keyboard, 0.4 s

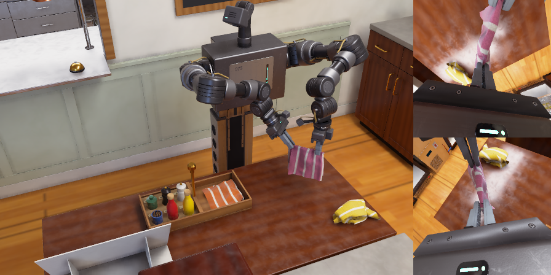R 304 1057 1436, 58 76 -30, -46 0 -89, 9. L 406 1057 1384, 0 100 0, 45 0 89, 3. Base. Camera 1272, -3 57 82, 100 4 0

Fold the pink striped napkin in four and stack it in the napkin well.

R> x2 B 0 0 -0.5
